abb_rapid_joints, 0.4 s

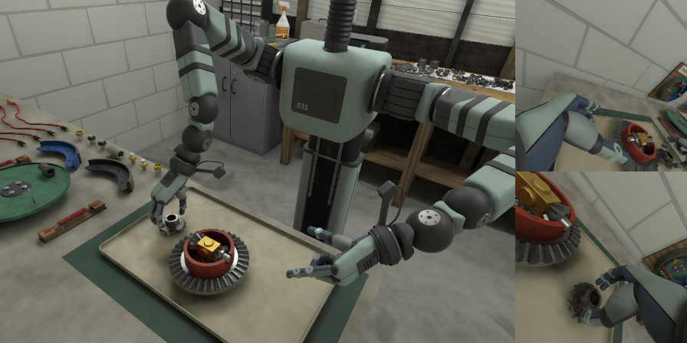R joints 126 13 29 112 38 21 8, 527 -165 42, 1 -2 -100, 99 -17 1, 47, tips 12 9 105, 20 69 105, 6 69 106, -8 34 56. L joints 102 70 62 105 5 -13 -6, 548 187 164, 3 -95 -30, -97 -10 22, 55, tips 13 7 104, 12 -86 105, 5 -36 62, -8 -34 55. Torso joints 728. Base. Camera 916 317 572, -71 -44 -55, -55 83 5
T_ROB_R: MoveAbsJ [125.7,13.5,29.5,112.4,38.4,21.0,7.9], vmax, fine, tool0;
T_ROB_R: g_MoveTo 47.0;
T_ROB_R: Set_thumb [12.3,9.2,104.7];
T_ROB_R: Set_index [20.2,68.7,105.4];
T_ROB_R: Set_middle [5.5,68.9,105.7];
T_ROB_R: Set_ring [-8.2,33.7,55.6];
T_ROB_L: MoveAbsJ [102.3,69.9,61.5,105.4,5.1,-13.2,-6.0], vmax, fine, tool0;
T_ROB_L: g_MoveTo 54.9;
T_ROB_L: Set_thumb [13.0,6.7,104.4];
T_ROB_L: Set_index [12.4,-85.5,105.0];
T_ROB_L: Set_middle [5.2,-36.1,62.4];
T_ROB_L: Set_ring [-8.2,-33.8,55.2];
Set_torso [727.9];
Set_base [0.0,0.0,0.0];

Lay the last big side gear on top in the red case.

T_ROB_R: MoveAbsJ [123.9,13.1,29.0,111.8,37.7,22.4,8.0], vmax, fine, tool0;
T_ROB_R: g_MoveTo 31.7;
T_ROB_R: Set_thumb [12.4,16.4,104.7];
T_ROB_R: Set_index [20.2,60.1,105.5];
T_ROB_R: Set_middle [5.5,58.5,105.7];
T_ROB_R: Set_ring [-8.4,33.6,55.1];
T_ROB_L: MoveAbsJ [102.2,69.8,61.5,105.3,5.1,-13.2,-6.0], vmax, fine, tool0;
T_ROB_L: g_MoveTo 54.5;
T_ROB_L: Set_thumb [13.7,6.1,104.8];
T_ROB_L: Set_index [12.5,-85.5,105.1];
T_ROB_L: Set_middle [5.2,-36.1,62.6];
T_ROB_L: Set_ring [-8.2,-33.8,55.3];
Set_base [-0.1,0.0,0.0];
